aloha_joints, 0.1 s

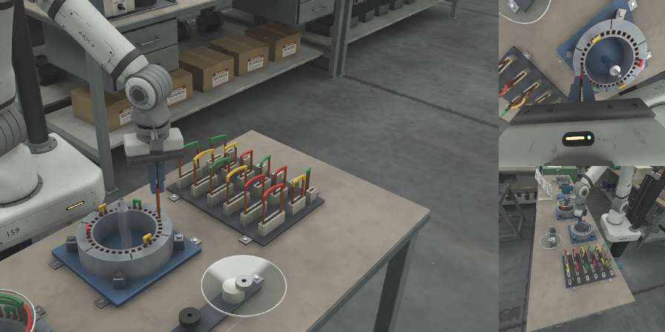R joints -25 10 119 0 51 50, 435 180 1015, 0 1 -100, -42 -91 -1, 4. Torso joints 485. Camera 1246 -345 1675, -60 59 -54, 68 73 3
[-0.445, 0.169, 2.085, 0.009, 0.883, 0.874, 0.03, 0.485]

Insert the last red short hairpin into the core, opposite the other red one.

[-0.444, 0.178, 2.091, 0.009, 0.869, 0.872, 0.00, 0.485]
